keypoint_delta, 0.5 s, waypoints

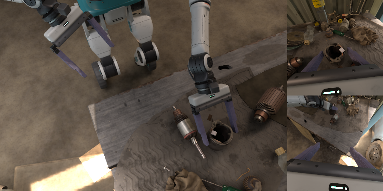R -178 697 471, 52 80 -29, -63 13 -76, 128. L 239 842 245, 30 62 -73, -92 0 -38, 102. Camera 903, -3 90 43, 100 3 0

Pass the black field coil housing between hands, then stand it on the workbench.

R500500500 L500500499550500521449500479
